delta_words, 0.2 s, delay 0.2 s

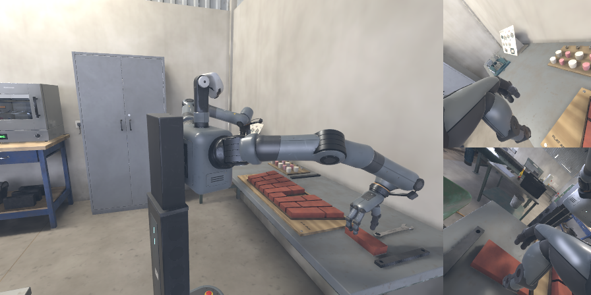R 528 468 753, -2 100 -1, -97 -2 -23, 69, tips 16 4 123, 27 90 125, 6 89 124, -13 40 67. L 168 298 1473, 1 100 0, 1 0 -100, 64, tips 16 -6 123, 27 -87 125, 6 -87 125, -13 -40 67. Base. Camera 530, 0 22 98, 100 -1 0

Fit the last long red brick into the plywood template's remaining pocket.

R right 0 tipaway 0 open 1t500500500i500500499m500500500r500501500 L left 46 up 18 away 58 cw 4 close 1t500500500i500500500m500500500r500500499 B500500500
